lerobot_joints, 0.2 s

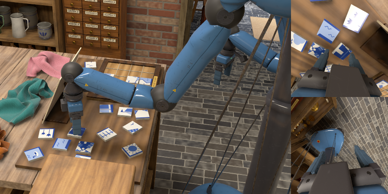R joints 6 -35 140 0 -106 -6, 220 -230 61, 0 0 -100, 0 -100 0, 94. L joints 28 19 89 0 -108 23, 490 437 62, 0 0 -100, 78 -62 0, 66. Torso joints 741. Base. Camera -351 1268 983, 45 -69 -56, -82 -57 5
{"right_j1.pos": 6.1, "right_j2.pos": -34.6, "right_j3.pos": 140.2, "right_j4.pos": 0.0, "right_j5.pos": -105.5, "right_j6.pos": -6.2, "right_grip.pos": 100, "left_j1.pos": 28.3, "left_j2.pos": 19.0, "left_j3.pos": 88.9, "left_j4.pos": 0.1, "left_j5.pos": -107.9, "left_j6.pos": 23.3, "left_grip.pos": 70, "t1.pos": 740.7, "forward.pos": 0.0, "left.pos": 0.0, "turn_left.pos": 0.0}

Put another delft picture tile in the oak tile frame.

{"right_j1.pos": 6.0, "right_j2.pos": -34.6, "right_j3.pos": 140.2, "right_j4.pos": 0.0, "right_j5.pos": -105.5, "right_j6.pos": -6.1, "right_grip.pos": 100, "left_j1.pos": 34.1, "left_j2.pos": 25.6, "left_j3.pos": 79.0, "left_j4.pos": 0.1, "left_j5.pos": -104.1, "left_j6.pos": 22.5, "left_grip.pos": 70, "t1.pos": 740.8, "forward.pos": 0.0, "left.pos": 0.0, "turn_left.pos": 0.0}
